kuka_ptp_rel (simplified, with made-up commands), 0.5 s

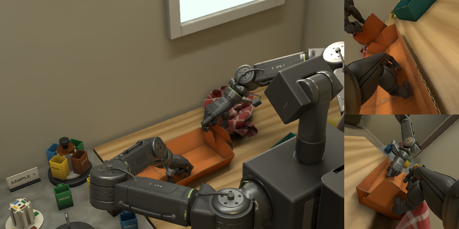R joints 110 41 -124 91 -21 40 105, 531 -89 106, 3 24 -97, 9 97 24, 28, tips 13 11 90, 13 67 91, 5 36 62, -8 34 56, -18 33 50. L joints 90 38 -110 95 112 -38 -40, 502 65 -1, 1 -1 -100, -14 99 -1, 23, tips 16 -13 90, 14 -61 91, 5 -36 62, -8 -34 55, -18 -33 50. Torso joints 622. Base. Camera -640 781 1186, 70 -43 -57, -55 -83 -5

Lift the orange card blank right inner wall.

R: PTP_REL {A1 8.34, A2 -3.93, A3 -6.49, A4 2.01, A5 -3.59, A6 -1.96, A7 10.62}
R: GRIP(24.6)
R: SET_thumb({thumb_x -0.2, thumb_y 3.0, thumb_z 0.5})
R: SET_index({index_x 0.0, index_y -1.6, index_z 0.0})
L: PTP_REL {A1 2.33, A2 3.01, A3 2.32, A4 3.04, A5 2.73, A6 -1.07, A7 -0.90}
L: GRIP(32.9)
L: SET_index({index_x -0.1, index_y -1.0, index_z 0.0})
SET_torso({t1 -1.0})
